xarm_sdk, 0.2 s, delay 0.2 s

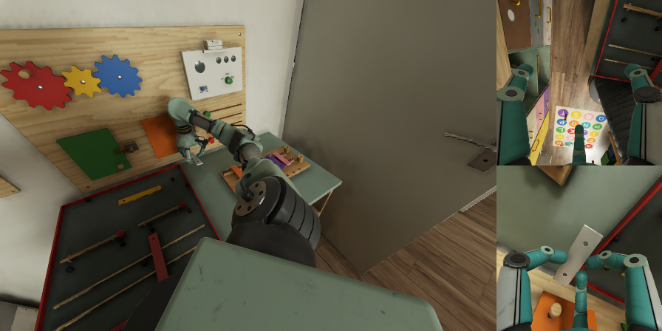R 453 -592 100, 0 0 -100, 58 82 1, 26, tips 0 -28 134, 15 11 130, -12 11 130. L 576 115 292, 0 0 -100, 0 -100 0, 142, tips 0 82 147, 71 -41 147, -71 -41 147. Base. Head -75 41. Camera 46 -86 592, 20 -72 -67, -96 -27 0
right.set_servo_cartesian([452.9, -592.0, 99.8, 179.7, 0.0, 144.7])
right.set_gripper_position(155)
right.move_thumb(0.0, -28.0, 133.8)
right.move_index(14.9, 10.7, 129.7)
right.move_middle(-12.4, 10.7, 129.7)
left.set_servo_cartesian([576.1, 115.0, 292.5, -179.7, 0.0, 0.0])
left.set_gripper_position(850)
left.move_thumb(0.0, 82.0, 146.6)
left.move_index(71.1, -41.0, 146.5)
left.move_middle(-71.1, -41.0, 146.5)
base.move(0.0, 0.0, 0.0)
head.move(-74.6, 41.4)

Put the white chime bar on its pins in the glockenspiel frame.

right.set_servo_cartesian([454.7, -590.3, 99.9, 179.9, -0.1, 144.7])
right.set_gripper_position(65)
right.move_thumb(0.0, -19.4, 129.2)
right.move_index(12.8, 6.7, 127.7)
right.move_middle(-10.6, 4.9, 127.7)
left.set_servo_cartesian([578.0, 117.2, 290.5, -179.9, 0.1, 0.0])
base.move(-2.7, -2.2, -1.2)
head.move(-74.4, 41.5)
